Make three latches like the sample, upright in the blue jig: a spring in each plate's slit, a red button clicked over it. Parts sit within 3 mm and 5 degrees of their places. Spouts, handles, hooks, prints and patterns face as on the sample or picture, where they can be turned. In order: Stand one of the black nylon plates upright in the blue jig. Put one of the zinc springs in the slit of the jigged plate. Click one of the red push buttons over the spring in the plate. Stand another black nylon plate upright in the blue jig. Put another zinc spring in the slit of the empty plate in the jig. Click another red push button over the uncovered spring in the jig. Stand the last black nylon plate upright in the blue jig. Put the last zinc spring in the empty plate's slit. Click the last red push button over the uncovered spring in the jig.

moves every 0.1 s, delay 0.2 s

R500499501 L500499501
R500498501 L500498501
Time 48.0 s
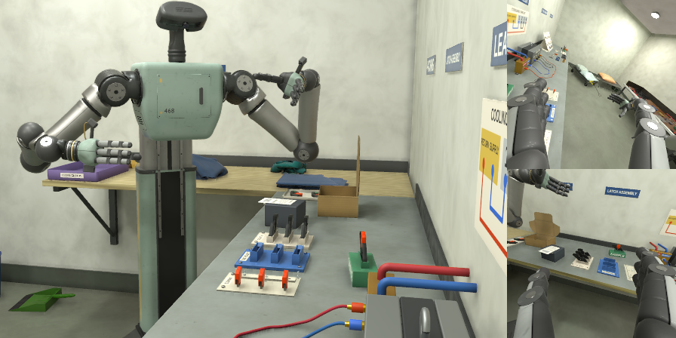C509 R412555654600506500501480402126t500425645i523574647m500574647r477574647e318567724 L518507704454508412418458539126t500576645i523426647m500426647r477426647e550568796

R500493501e500494499 L500493501e500494500
R500487501e500487500 L499487502e499488500
R499481501e500481500 L499481502e499482500
R499477502e500479499 L499477502e501478499
R500474501e500478498 L500474501e504475499
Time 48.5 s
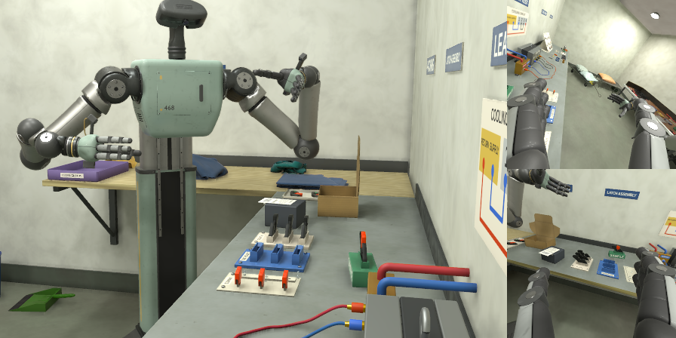C509 R412550654600506500501480402126t500425645i523574647m500574647r477574647e318562724 L518502704454508412418458539126t500576645i523426647m500426647r477426647e550563796

R500474501e500479498 L500475501e503476499
R500476501e500479499 L500477501e501478499
R500479501e500479499 L500479502e500479500
R500480501e500479500 L500480502e499480500
R499479501e500479500 L500479501e499480500
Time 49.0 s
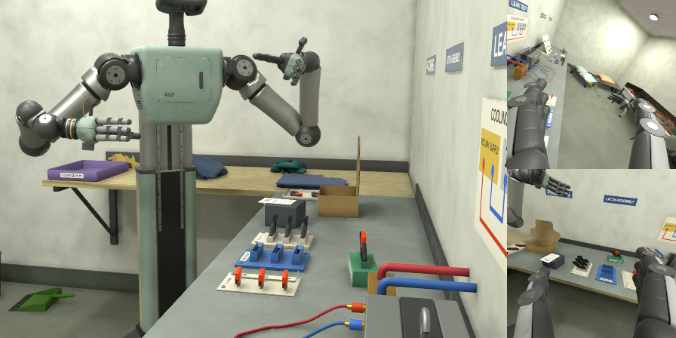C509 R412537654600506500501480402126t500425645i523574647m500574647r477574647e317551724 L518490703454508412418458539126t500576645i523426647m500426647r477426647e551550795

R499479502e500479500 L499479501e499480500
R500479501e500479500 L499479501e500479500
R500479501e500480499 L500479502e500480500
R500480501e501481499 L500480502e500481500
R500479501e501480499 L500479501e500480499
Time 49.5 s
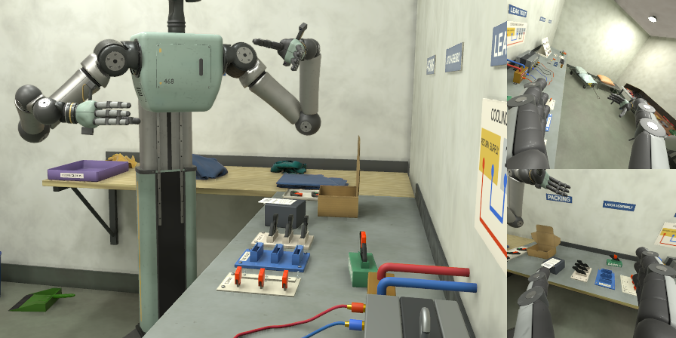C509 R412526654600506500501480402126t500425645i523574647m500574647r477574647e317540724 L518478703454508412418458539126t500576645i523426647m500426647r477426647e551539796

R500478502e500479499 L500478501e500479499
R500479502e500479500 L500479502e499480500
R499480501e500479500 L500480502e499481501
R499483501e500480500 L499483501e497483501
R500488501e500483500 L499488501e495488501
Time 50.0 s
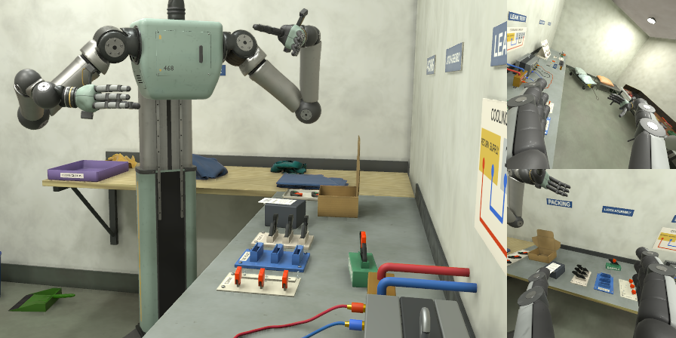C509 R412515654600506500501480402126t500425645i523574647m500574647r477574647e318529724 L518467704454508412418458539126t500576645i523426647m500426647r477426647e551528796

R500494501
L500498502
hold
L500498501
hold
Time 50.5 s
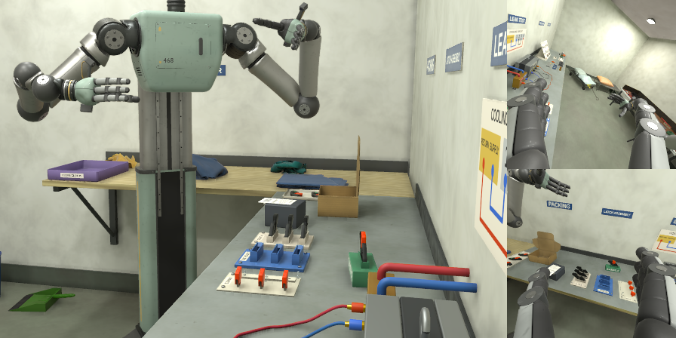C509 R412512654600506500501480402126t500425645i523574647m500574647r477574647e318524724 L518465704454508412418458539126t500576645i523426647m500426647r477426647e550525796

R500499502
B502498501
B507493501
B513487502
B519482504
B525476505
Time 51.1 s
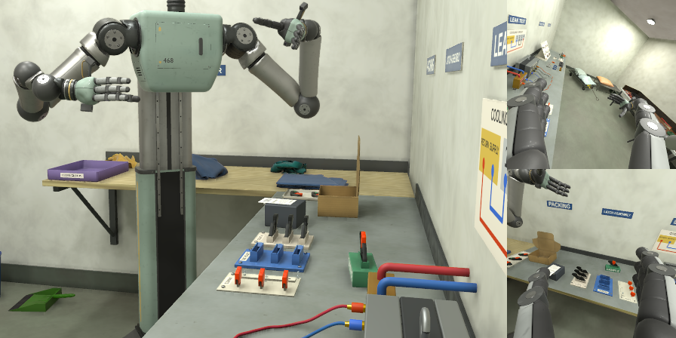C509 R412512652600507500501479402126t500425645i523574647m500574647r477574647e316524720 L518464702454508412418458539126t500576645i523426647m500426647r477426647e549525793

B530472506
B535467507
B538464508
B542460508
B545457509
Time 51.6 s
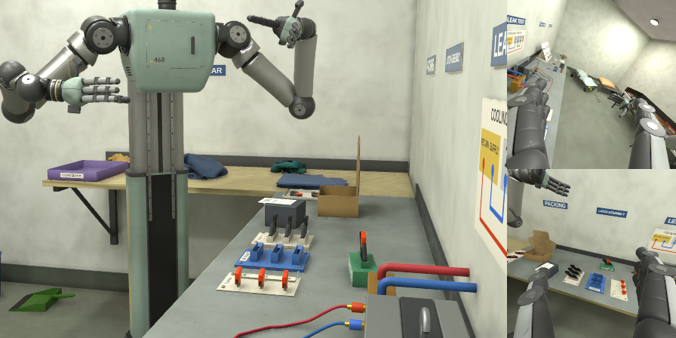C509 R408512631600506502503480402126t500425645i523574647m500574647r477574647e311524696 L513465683456508411417458537126t500576645i523426647m500426647r477426647e541525774

B548454510
B550453510
B552451510
B552451510
B551451511
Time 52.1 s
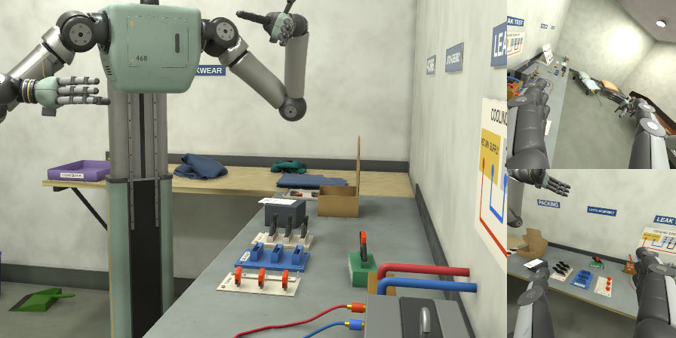C509 R403512597600506506507480402126t500425645i523574647m500574647r477574647e303524657 L505464653459508409416458534126t500576645i523426647m500426647r477426647e530525744

B551452511
B551452510
B549454509
B546457509
B543459509
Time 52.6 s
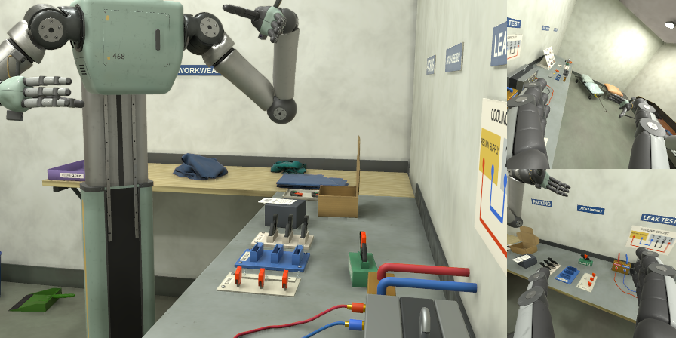C509 R398512560599506509511480403126t500425645i523574647m500574647r477574647e296524617 L498464620463508408415458531126t500576645i523426647m500426647r477426647e520525712

B539463508
B535467507
B531471506
B526475505
B520481504
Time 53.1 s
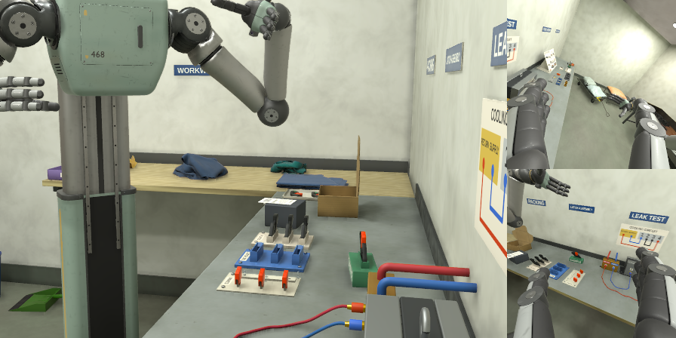C509 R396512531599506513514480403126t500425645i523574647m500574647r477574647e292524587 L494464593466508407414458528126t500576645i523426647m500426647r477426647e513525688

B515485504
B509491502
hold
hold
hold
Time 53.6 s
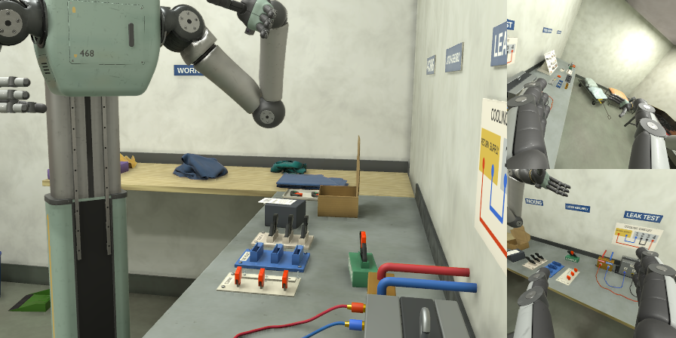C509 R395512519599506514515480403126t500425645i523574647m500574647r477574647e291524576 L492464583467508406413458527126t500576645i523426647m500426647r477426647e511525679

hold
hold
hold
hold
hold
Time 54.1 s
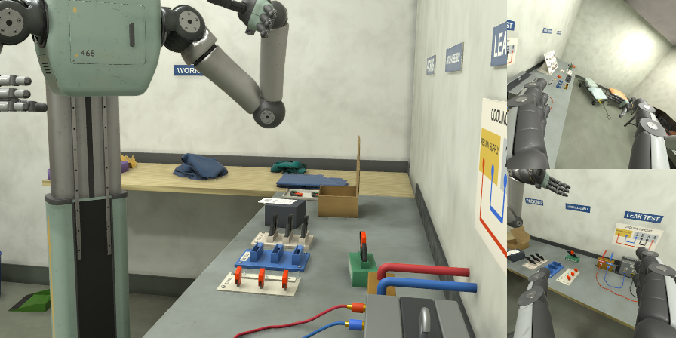C509 R395512520599506514515480403126t500425645i523574647m500574647r477574647e291524576 L493465584467508406413458527126t500576645i523426647m500426647r477426647e511525680

hold
hold
hold
Li500495498r500495498
Li500487494r500487494
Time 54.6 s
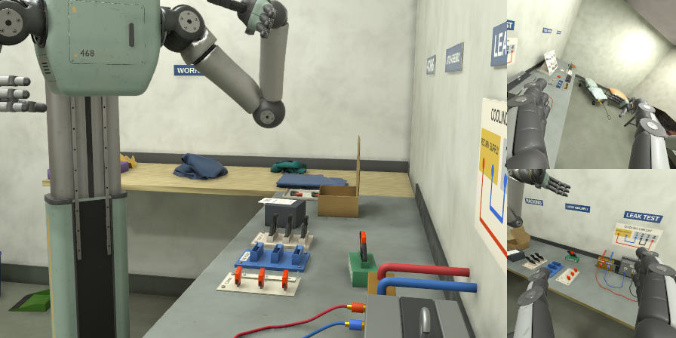C509 R395512520599506514515480403126t500425645i523574647m500574647r477574647e291524576 L493464584467508406413458527126t500576645i523426647m500426647r477426647e511525679

Li500481490r500481490
Li500484491r500484491
Li500487491r500487491
Li500488491r500488491
hold
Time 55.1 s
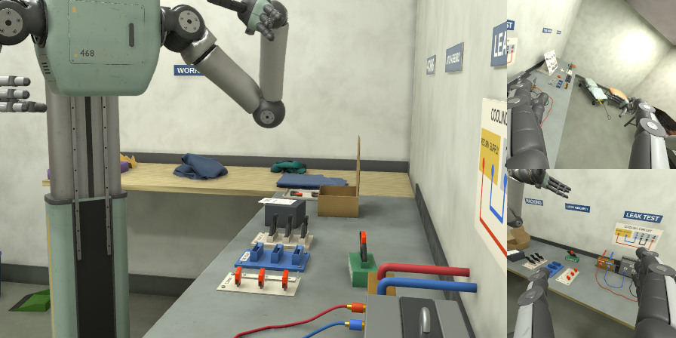C509 R395512519599506514515480403126t500425645i523574647m500574647r477574647e291524576 L493464584467508406413458527126t500576645i523407637m500426647r477407637e511525679

Li500494495r500494495
L500499502500500501500t500498500m500502500
L502499505502499504500t500495500m500505500e502496511
L504500510505499509500t500492500m500509500e503491525
L508501518509498517500t500490500m500510500e502486540
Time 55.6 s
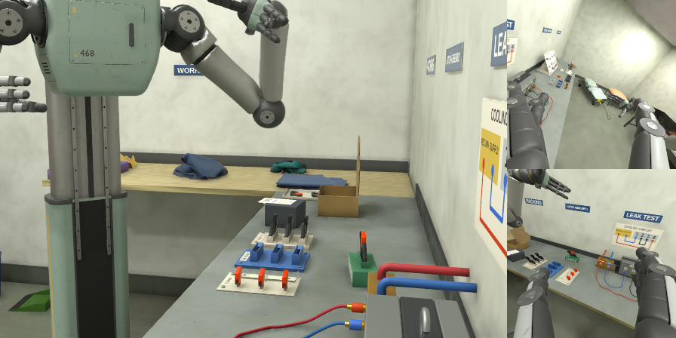C509 R395512519599506514515480403126t500425645i523574647m500574647r477574647e291524576 L493464584467508406414456526126t500574645i523399631m500428647r477399631e511524681

L512503524512497524500t500489500m500511500e499484545
L514506529515495530500t500491500m500511500e494485546
L516509531517494534500t500493500m500511500e490489539
L517512531518492536500t500494500m500511500e487491536
L516515530518492536500t500494500m500511500e484491536
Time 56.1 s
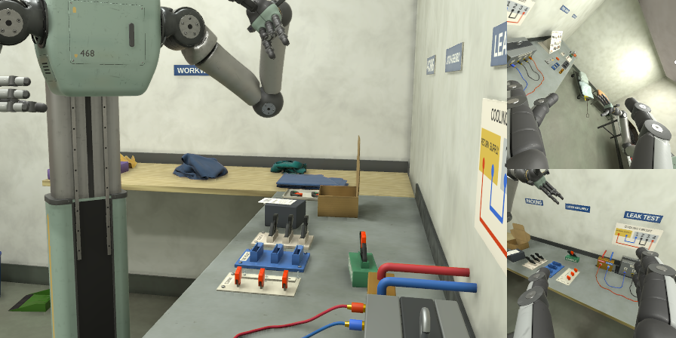C509 R395512520599506514515480403126t500425645i523574647m500574647r477574647e291524576 L500467597469516406444417505098t500560646i523400631m500444647r477400631e509517704

L515518530518491537500t500493499m500511500e481489538
L514519528518490536500t500492499m500511500e481488535
L514521527518489536500t500492499m500512500e480487534
L514523527517488537500t500491500m500512500e479488530
L513525525517488535500t500491500m500512500e480488527
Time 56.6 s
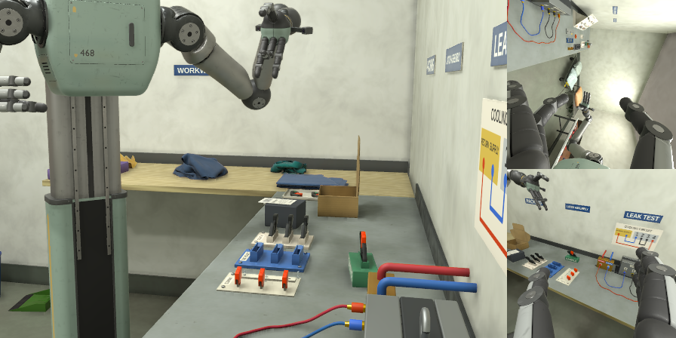C509 R395512520599506514515480403126t500425645i523574647m500574647r477574647e291524576 L509478613472526408512405470073t500551645i523400631m500460647r477400631e499511723

L513526524517487536500t500491500m500512500e481487524
L512527524517486536500t500491500m500512500e481485524
L512528524517484535500t500491500m500512500e483489519
L512529523516484535500t500490500m500506500e485491515
L511529521516483535500t500488500m500506500e485487515
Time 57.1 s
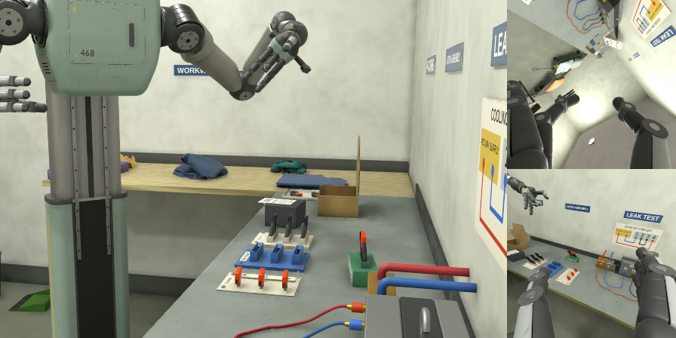C509 R395512519599506514515480403126t500425645i523574647m500574647r477574647e291524576 L516492626475536410574447458045t500540645i523400631m500477647r477400631e488505735

L510530520516482535500t500488500e487488513
L510530520515482534500t500488500
L511530520515481533500t500488500
L510530519515480533500t500496499i500498498m500507498r500498498
L509532518514479533500t500489496i500501500m500519492r500501500
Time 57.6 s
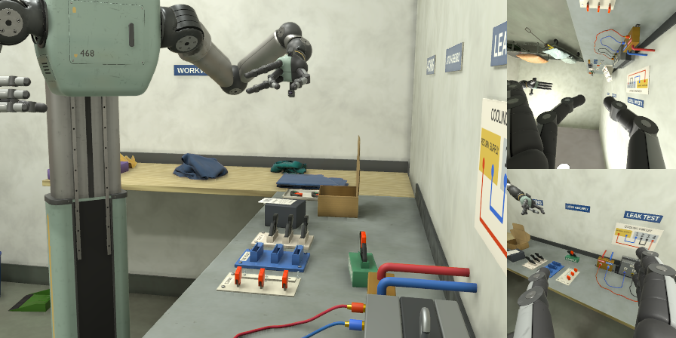C509 R395512520599506514515480403126t500425645i523574647m500574647r477574647e291524576 L522509637478545414597515483024t500525645i523400631m500483647r477400631e482501741

L509532518514479532500t500498500i500498498m500499500r500498498e495492506
L509532518514478533500t500498500m500499500e495486509
L509531517514477532500t500500502m500489504e496490506
L509532517513476532500t500499501i500497498r500497498
L509533517513475532500i500497497r500497497
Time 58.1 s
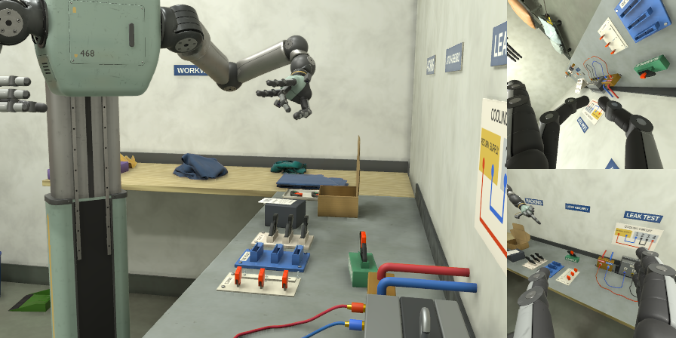C509 R395512520599506514515480403126t500425645i523574647m500574647r477574647e291524576 L527526646481554418568567529014t500519644i523401633m500488645r477401633e478498744

L508533516513475531500i500496496r500496496
L508533516512474530500i500497498r500497498
L508533515512474529500
L508534515512473529500
L508533515511472529500
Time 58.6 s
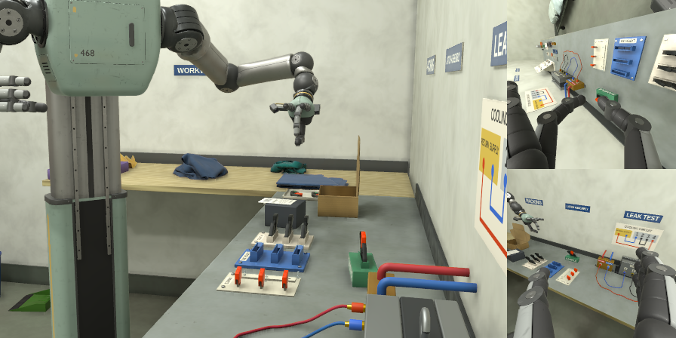C509 R395512520599506514515480403126t500425645i523574647m500574647r477574647e291524576 L532545655485563424500577564017t500518645i523397628m500483647r477397628e477501743

L507533515511471528500
L507534514511470528500e500503499
L507534514510470527500e502496501
L507534514510470527500e502500499
L507533514509470526500e501508495
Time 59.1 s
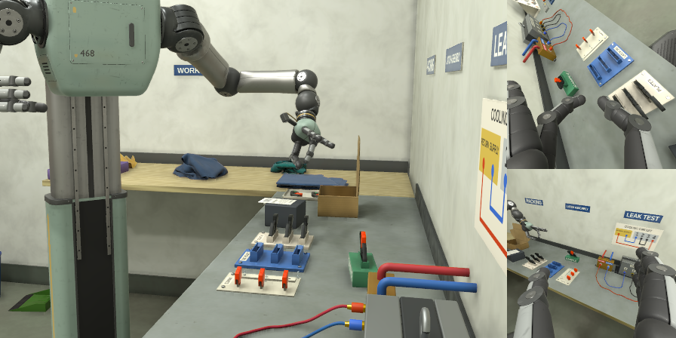C509 R395512520599506514515480403126t500425645i523574647m500574647r477574647e291524576 L536564663489571430431545556017t500518645i523399630m500483647r477399630e478502742

L506529511508473522500e500511494
L504524510507477518500e499509495
L503516507505484512500
L501510504503490507500
L500504502501495503500
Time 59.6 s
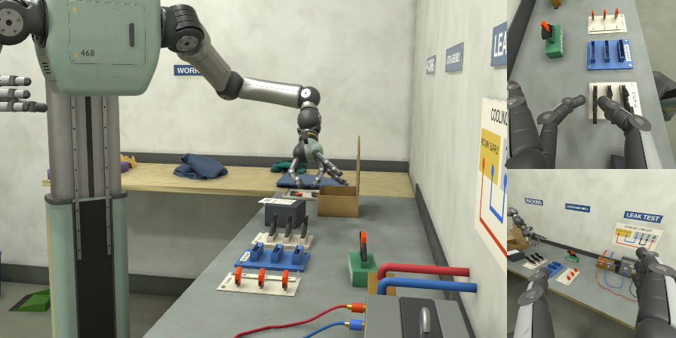C509 R395512520599506514515480403126t500425645i523574647m500574647r477574647e291524576 L539579669491576436402507521017t500518645i523399630m500483647r477399630e479507739

hold
hold
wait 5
L498499501
hold
hold
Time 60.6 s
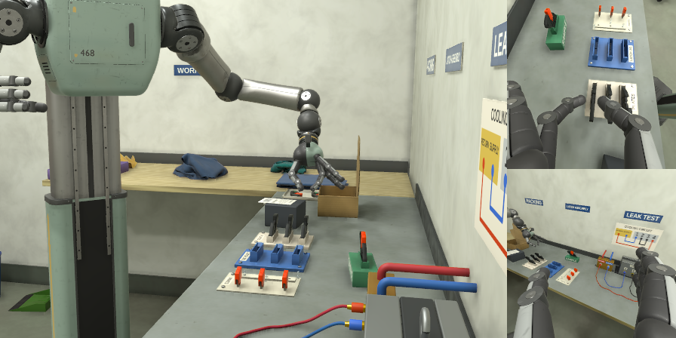C509 R395512520599506514515480403126t500425645i523574647m500574647r477574647e291524576 L539580669492576436402504517017t500518645i523399630m500483647r477399630e478507739

L500499500
hold
hold
hold
hold
hold
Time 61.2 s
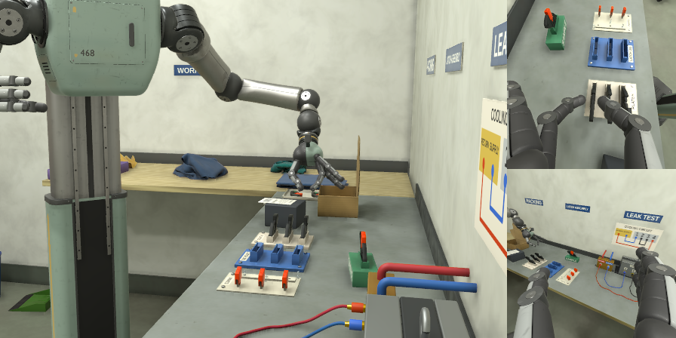C509 R395512520599506514515480403126t500425645i523574647m500574647r477574647e291524576 L539580669492576436402504517017t500518645i523399630m500483647r477399630e478507739

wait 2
L499506501
L499514502
L499525503
L499533504
L500530503
L500524502
L499514501
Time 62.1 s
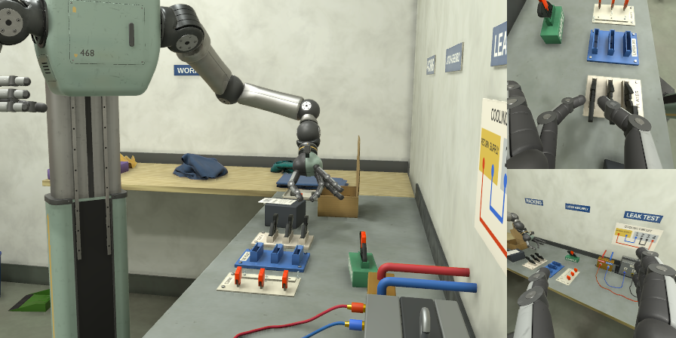C509 R395512520599506514515480403126t500425645i523574647m500574647r477574647e291524576 L539592670492576436402504517017t500518645i523399630m500483647r477399630e480511736

L499507500500501499500
hold
hold
hold
L499500501
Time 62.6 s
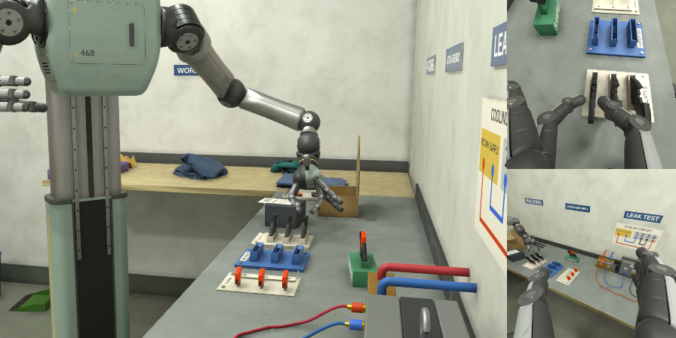C509 R395512520599506514515480403126t500425645i523574647m500574647r477574647e291524576 L539597670492576436402505518017t500518645i523399630m500483647r477399630e481512735

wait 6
L499504500
L499509500
L499512500501499500500
L499512500
L500509500500500500500
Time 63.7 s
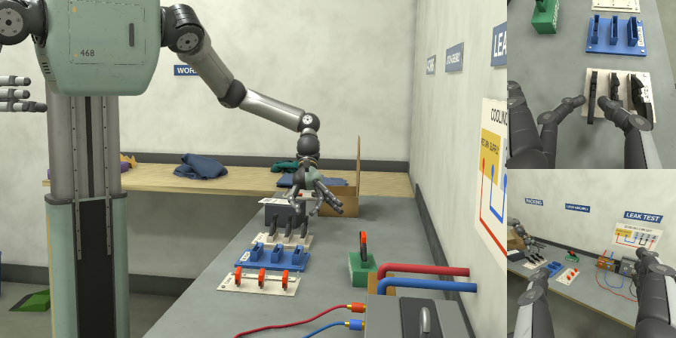C509 R395512520599506514515480403126t500425645i523574647m500574647r477574647e291524576 L539600670492576436402505518017t500518645i523399630m500483647r477399630e481513734

L500506501
hold
hold
hold
Lt500496500m500504500
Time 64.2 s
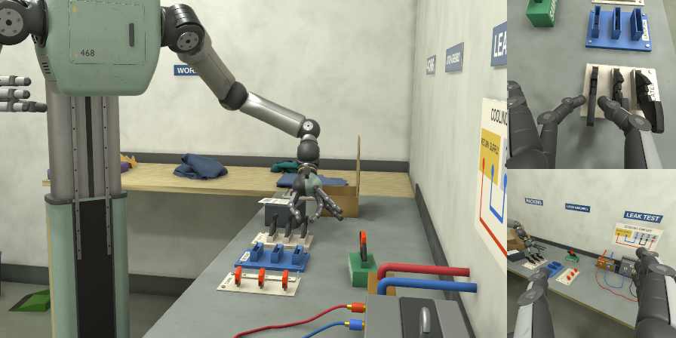C509 R395512520599506514515480403126t500425645i523574647m500574647r477574647e291524576 L539604670492577436402504518017t500518645i523399630m500483647r477399630e482514733

Lt500495500m500505500
Lt500495500m500505500
Lt500495500m500506500
Lt500495500m500506500
Lt500499499m500502499
Lt500489495i500501500m500518491r500501500
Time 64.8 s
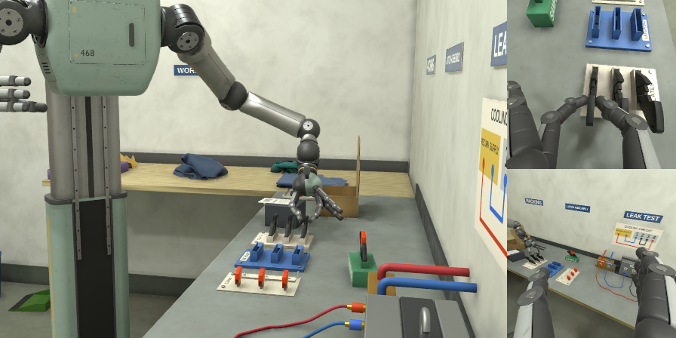C509 R395512520599506514515480403126t500425645i523574647m500574647r477574647e291524576 L539604670492577436402504518007t500514645i523399630m500488647r477399630e482514733

Lt500479488i500503503m500532479r500503503
Lt500472483i500506505m500540471r500506505
Li500506505r500506505
L499497500t500473484i500507505r500507505
L499492500i500506504r500506504
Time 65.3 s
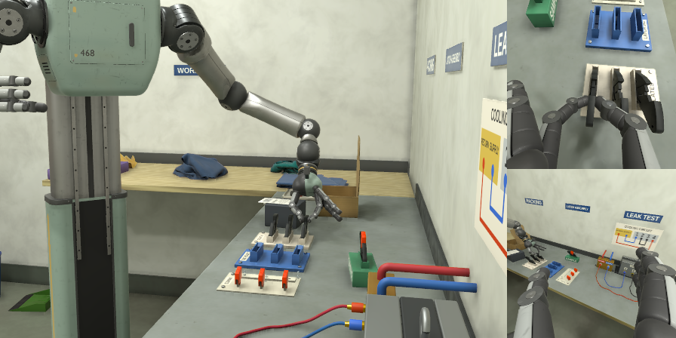C509 R395512520599506514515480403126t500425645i523574647m500574647r477574647e291524576 L539604670492577436402504518003t500511644i523403634m500491646r477403634e482514733

L499485501i500504503r500504503
L498478500i500505503r500505503
L495477491
L488479475
L482485463i500503502r500503502
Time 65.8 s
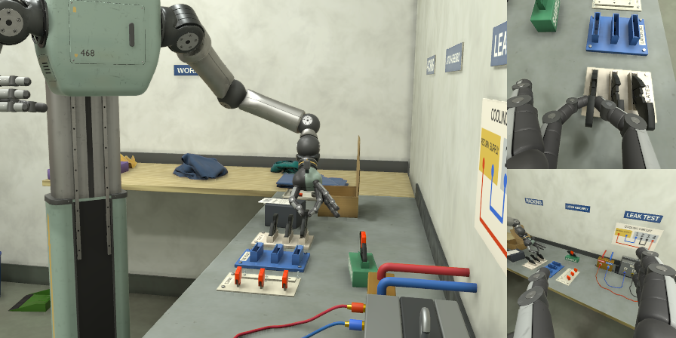C509 R395512520599506514515480403126t500425645i523574647m500574647r477574647e291524576 L539597670492577436402504517003t500511644i523411640m500490646r477411640e480512735

L479490458i500504502r500504502
L474495459499499500500
L469498462i500501501r500501501
L464500467i500502501r500502501
L460501470500500499500
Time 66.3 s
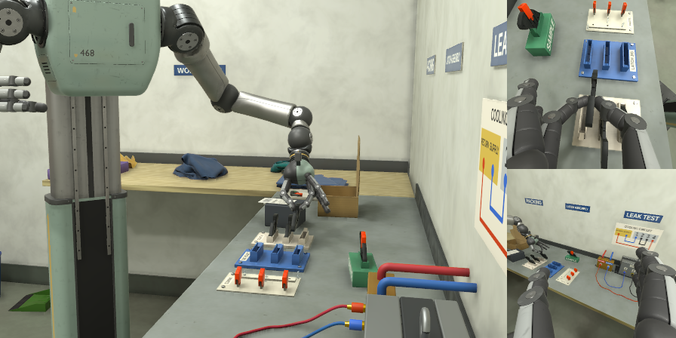C509 R395512519599506514515480403126t500425645i523574647m500574647r477574647e291524576 L528592650493577436402504517003t500511644i523417643m500490646r477417643e473519733

L461501474i500498499r500498499
L465502477i500499499r500499499
L472503482499500500500
L480504486i500498499r500498499
L487504491i500501500r500501500
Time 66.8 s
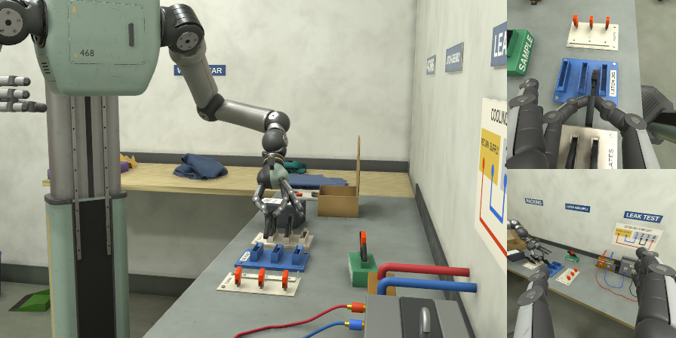C509 R395512519599506514515480403126t500425645i523574647m500574647r477574647e291524576 L508593634493577436402505517003t500511644i523416643m500490646r477416643e462525731

L495503495
L498503499t500474485i500500499r500500499
Li500501500r500501500
Li500503501r500503501
L500499501i500505502r500505502
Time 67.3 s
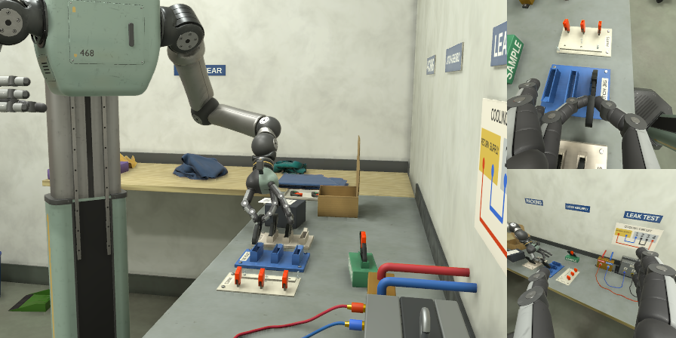C509 R395512519599506514515480403126t500425645i523574647m500574647r477574647e291524576 L504595630493576436402506517003t500511644i523417643m500491646r477417643e460527730

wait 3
L500500501
hold
hold
L500499501
hold
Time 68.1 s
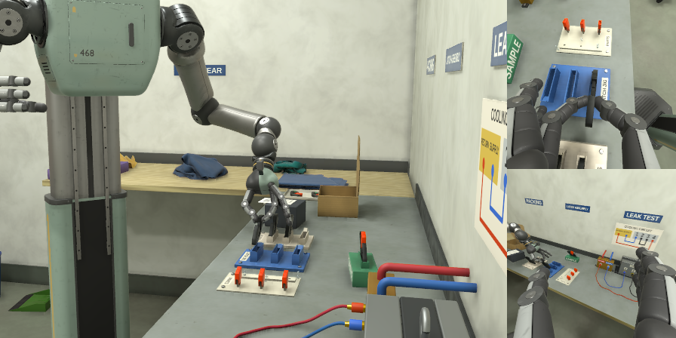C509 R395512519599506514515480403126t500425645i523574647m500574647r477574647e291524576 L504595631493577436402506517003t500511644i523422644m500491646r477422644e460527730

hold
L500500501
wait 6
L500504500500499499500
L499509500500499498500
L499512500
L500514501
L500514501
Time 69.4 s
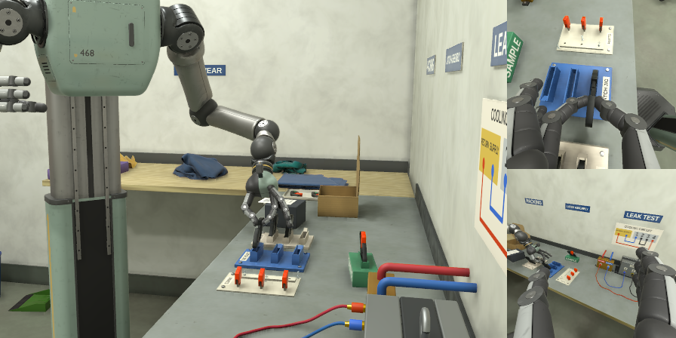C509 R395512519599506514515480403126t500425645i523574647m500574647r477574647e291524576 L504598630495577436402507516003t500511644i523422644m500491646r477422644e458528729

L500514501
L500510500
L500506501
L500502501
hold
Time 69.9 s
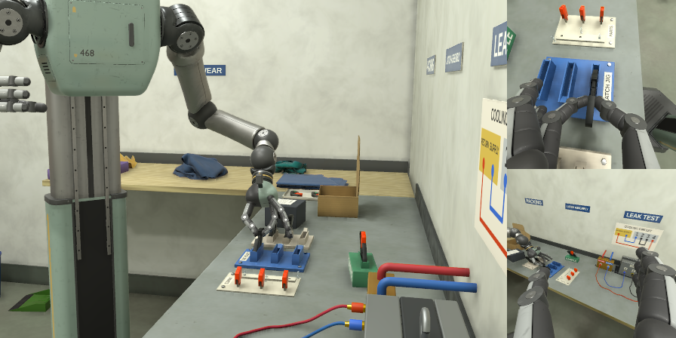C509 R395512519599506514515480403126t500425645i523574647m500574647r477574647e291524576 L504605630495577436402507516003t500511644i523422644m500491646r477422645e458530727

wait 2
Lt500491495i500493497m500522488r500493497
Lt500514500i500484491m500493499r500484491
Lt500514499i500483490r500483490
Lt500513498i500484489m500493499r500484489
Lt500507499i500487490m500490500r500487490
Lt500499501m500495501
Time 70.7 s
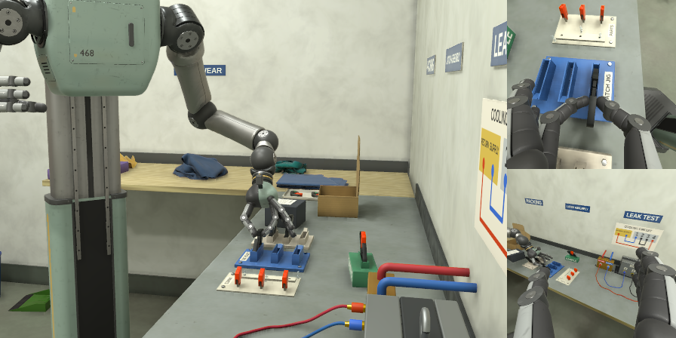C509 R395512519599506514515480403126t500425645i523574647m500574647r477574647e291524576 L504605630495577436402507516016t500520643i523407637m500487644r477407637e458530727

Lt500496502m500498502
Lt500495502
hold
hold
hold
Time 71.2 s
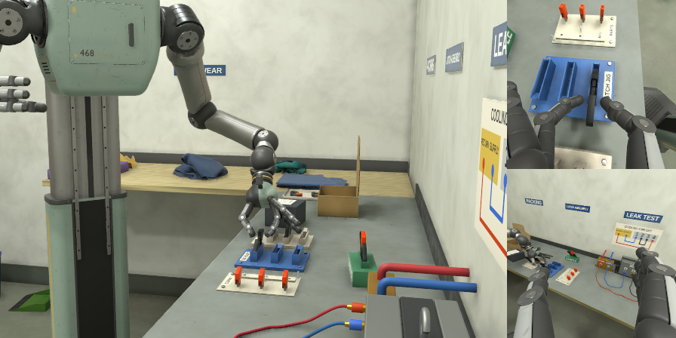C509 R395512519599506514515480403126t500425645i523574647m500574647r477574647e291524576 L504605630495577436402507516022t500521644i523397629m500481646r477397629e458530727

hold
L500494501i500501501m500501500r500501501
L499488499t500499500m500503499
L497482491499499500500t500491497i500504503m500514495r500504503
L494480481497498500500t500498500i500501500m500502500r500501500
L491486467496496501500t500494498i500501501m500509497r500501501
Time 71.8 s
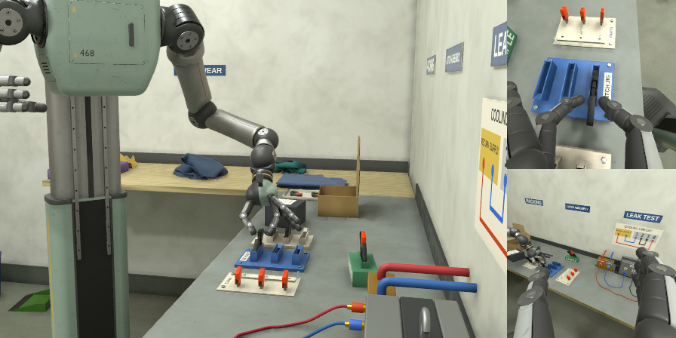C509 R395512519599506514515480403126t500425645i523574647m500574647r477574647e291524576 L504602630495577436401507516018t500519645i523397629m500483646r477397629e458529727

L490495457495494502500t500502502i500498498m500495503r500498498
L489500452494494502500i500498499r500498499
L488502452494494501500
L488505453494494501500
L489509456495494502500
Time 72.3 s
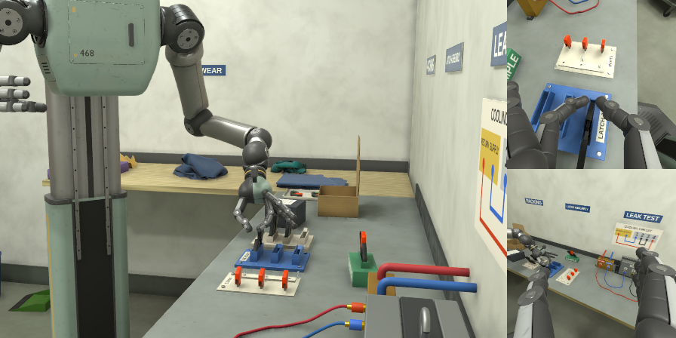C509 R395512519599506514515480403126t500425645i523574647m500574647r477574647e291524576 L499597608500571429400506506013t500517645i523397629m500486646r477397629e453539716

L491516462495494501500
L493521471496495501500
L496521483
L499517493499499500500
L500512499
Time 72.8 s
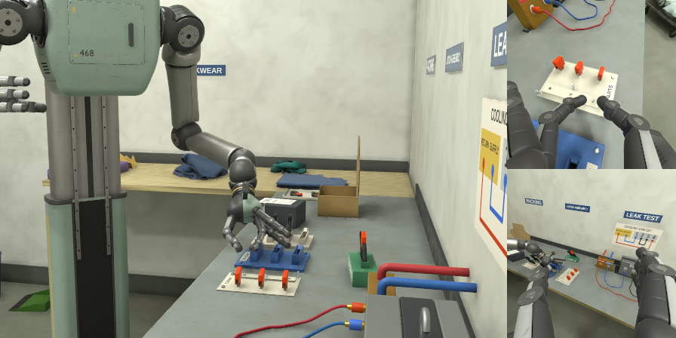C509 R395512519599506514515480403126t500425645i523574647m500574647r477574647e291524576 L494605587505565424400503496015t500518645i523397629m500485647r477397629e446547701

L500506500
L500502501
hold
L500500501
hold
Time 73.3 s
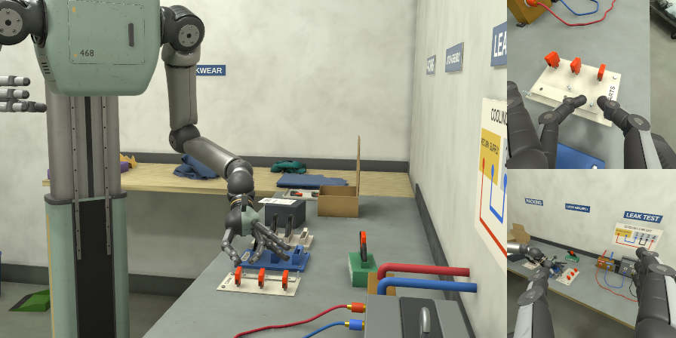C509 R395512519599506514515480403126t500425645i523574647m500574647r477574647e291524576 L494610586506564424400504496015t500518645i523397629m500485647r477397629e446547700

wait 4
L500505501
L501510500
L501512499
L500511500
L500508501
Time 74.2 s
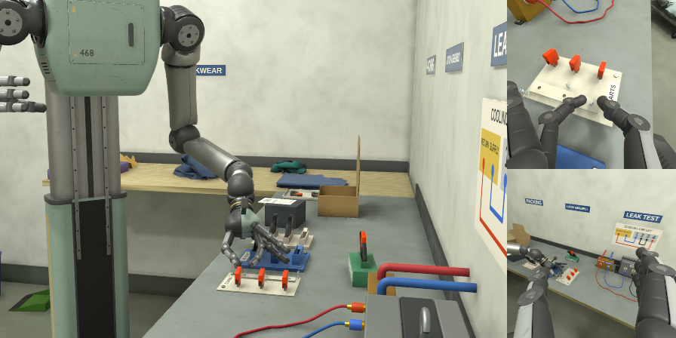C509 R395512519599506514515480403126t500425645i523574647m500574647r477574647e291524576 L494613585506564424400504496015t500518645i523397629m500485647r477397629e446548698

L500505501
L500502501
hold
hold
hold
